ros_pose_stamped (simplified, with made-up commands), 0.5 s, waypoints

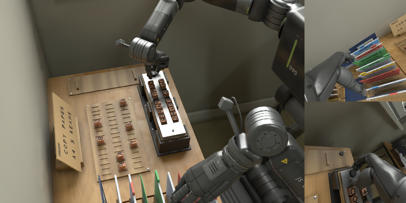R 409 -380 96, 0 0 -100, -77 -63 0, 30, tips 15 24 125, 24 69 126, 7 69 126, -10 40 66, -22 39 60. L 551 229 324, -1 0 -100, -100 0 1, 96, tips 15 12 123, 21 -106 124, 4 -106 125, -13 -107 122, -28 -104 102. Base. Camera 777 508 1015, -25 -61 -75, -93 37 1
right_pose: {position: {x: 0.4094, y: -0.3804, z: 0.0956}, orientation: {x: 0.903, y: -0.429, z: -0.001, w: 0.001}}
right_gripper: {position: 0.0302}
right_thumb: {thumb_x: 0.0149, thumb_y: 0.0241, thumb_z: 0.1246}
right_index: {index_x: 0.0237, index_y: 0.0695, index_z: 0.1259}
right_middle: {middle_x: 0.0066, middle_y: 0.0691, middle_z: 0.1256}
right_ring: {ring_x: -0.0099, ring_y: 0.0400, ring_z: 0.0661}
right_little: {little_x: -0.0216, little_y: 0.0393, little_z: 0.0600}
left_pose: {position: {x: 0.5511, y: 0.2294, z: 0.3242}, orientation: {x: 0.707, y: -0.707, z: -0.002, w: 0.003}}
left_gripper: {position: 0.0960}
left_thumb: {thumb_x: 0.0151, thumb_y: 0.0120, thumb_z: 0.1231}
left_index: {index_x: 0.0211, index_y: -0.1057, index_z: 0.1242}
left_middle: {middle_x: 0.0040, middle_y: -0.1062, middle_z: 0.1253}
left_ring: {ring_x: -0.0125, ring_y: -0.1069, ring_z: 0.1215}
left_little: {little_x: -0.0281, little_y: -0.1044, little_z: 0.1022}
base: {forward: 0.0000, left: 0.0000, turn_left: 0.000}

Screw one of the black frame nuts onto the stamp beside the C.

right_pose: {position: {x: 0.4092, y: -0.3805, z: 0.0953}, orientation: {x: 0.991, y: 0.136, z: -0.001, w: 0.000}}
right_gripper: {position: 0.0307}
right_thumb: {thumb_x: 0.0151, thumb_y: 0.0239, thumb_z: 0.1246}
right_index: {index_x: 0.0238, index_y: 0.0688, index_z: 0.1259}
right_middle: {middle_x: 0.0066, middle_y: 0.0692, middle_z: 0.1257}
right_ring: {ring_x: -0.0100, ring_y: 0.0404, ring_z: 0.0654}
right_little: {little_x: -0.0214, little_y: 0.0394, little_z: 0.0600}
left_pose: {position: {x: 0.5512, y: 0.2289, z: 0.3245}, orientation: {x: 0.707, y: -0.707, z: 0.000, w: 0.001}}
base: {forward: 0.0001, left: -0.0004, turn_left: 0.000}
